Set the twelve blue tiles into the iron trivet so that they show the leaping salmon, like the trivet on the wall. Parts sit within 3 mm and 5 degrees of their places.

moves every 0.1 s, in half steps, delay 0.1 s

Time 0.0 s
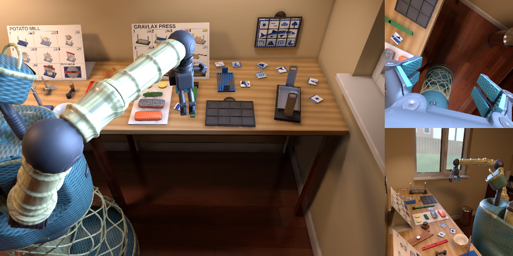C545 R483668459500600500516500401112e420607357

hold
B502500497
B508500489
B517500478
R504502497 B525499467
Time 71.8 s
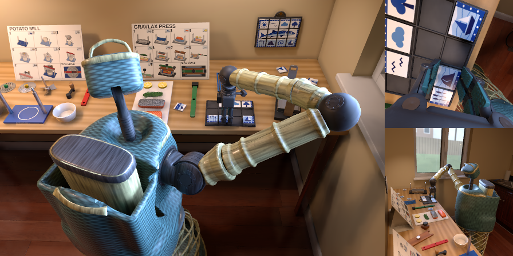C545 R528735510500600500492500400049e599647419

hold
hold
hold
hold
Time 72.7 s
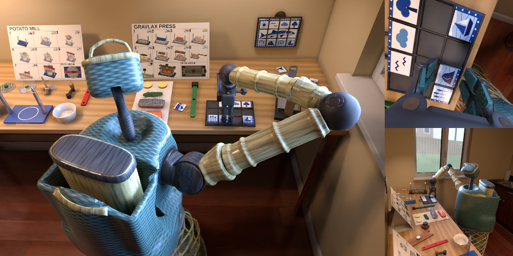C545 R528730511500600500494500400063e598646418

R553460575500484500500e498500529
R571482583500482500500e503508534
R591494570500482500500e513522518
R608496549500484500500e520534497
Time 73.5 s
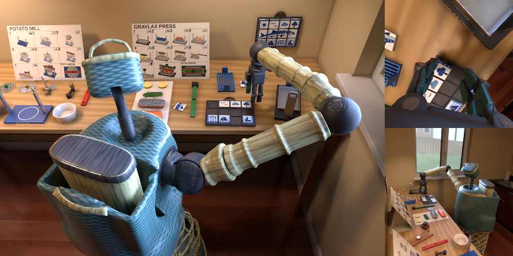C545 R567721534499600500519500402063e604656420

R620494517502484498500e515530490
R619494515502484498500e513526492
R619494515500482498500e510520501
R619496515500482498500e507516509
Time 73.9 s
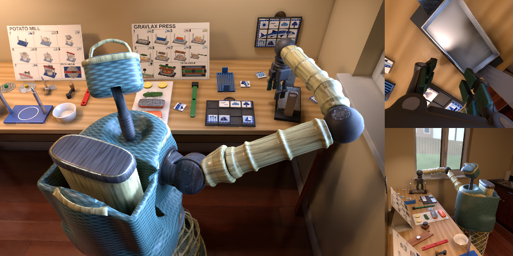C545 R594720537499600500532501405063e607662418

R622496517500484498500e504512514
R620496517502484498500e503510520
R620498517501482496500e504510526
R615504516499482496500e502510530
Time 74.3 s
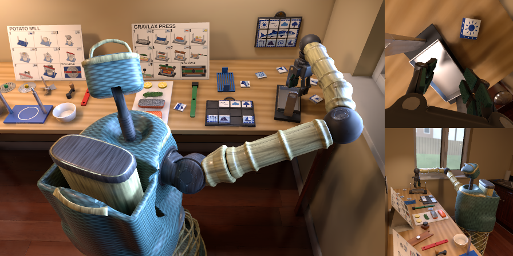C545 R621719541499600500544501410063e608664423

R595526512500486498500e504514530
R572544510502488498500e507522521
R541542506502490498500
R514532502
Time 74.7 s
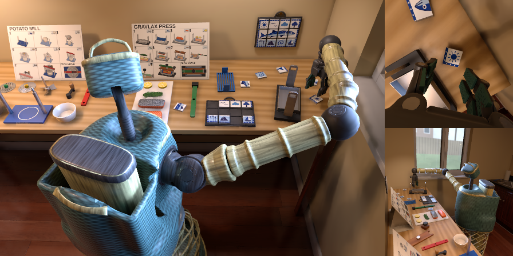C545 R640725543499600500553501415063e609668428

R502518500
R498508498
R498504500500500498500
hold
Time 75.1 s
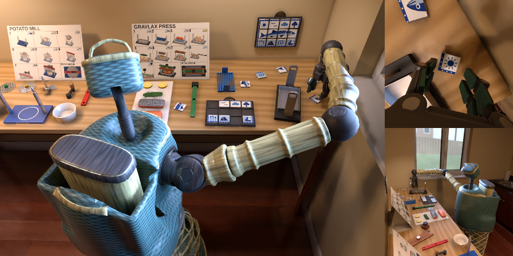C545 R641729543499600500554500416063e609669428

hold
R498498498
hold
hold
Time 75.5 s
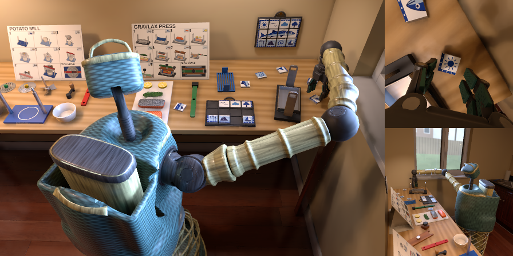C545 R641729543500600500554500416063e609669428

R496514501500498500500
R494528503
R496534503500498500500
R498530500
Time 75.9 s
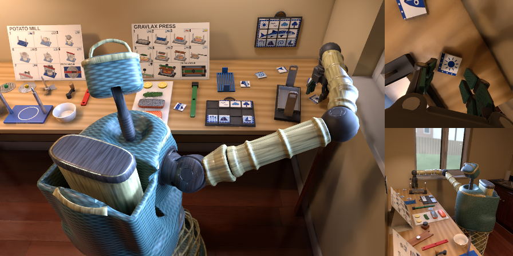C545 R641733544500600500555500417063e610670428

R498520498
R498512500
hold
hold
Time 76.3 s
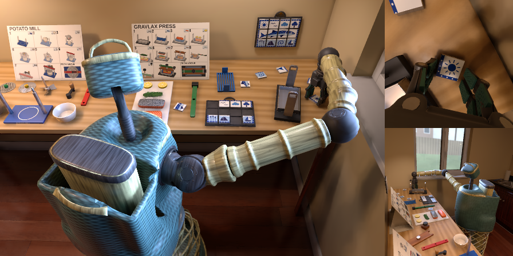C545 R641738544500600500556500417063e610671428

hold
hold
R498498500500500500477
hold
hold
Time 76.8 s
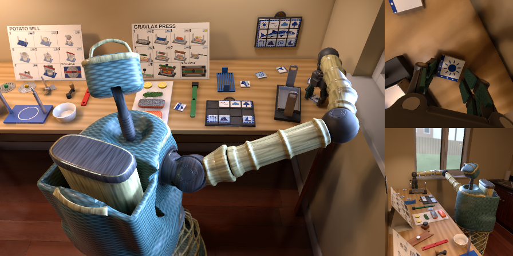C545 R640738544500600500556500417050e610671428

hold
hold
hold
R498488500
R498476500e500498498
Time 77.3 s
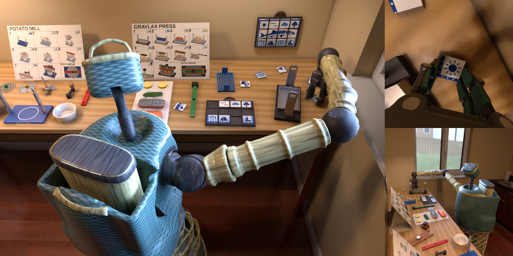C545 R640737544500600500556500417049e610671428

R494454501e498492498
R486436500e493482497
R464426499
R439428497
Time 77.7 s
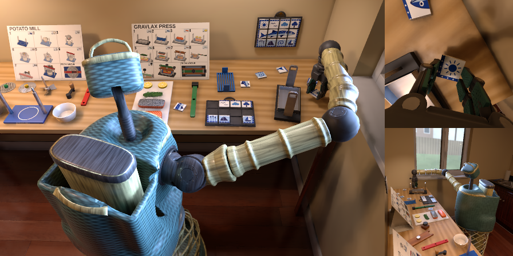C545 R637725544500600500556500417049e609667427

R411448497
R390470496e493482483
R382490497498502500500e496490486
R378502496500506502500e495488491
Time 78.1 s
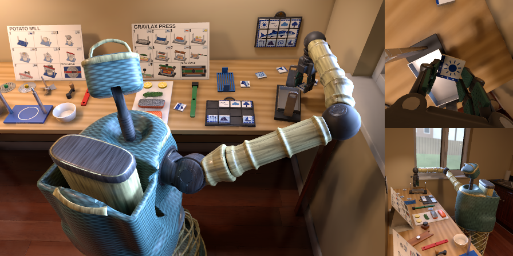C545 R614717543501600500555499417049e607662423

R378506496500514502500e493484497
R376504496500520502500e490480503
R376504498500522502500e487476510
R378506496498524502500e486474514
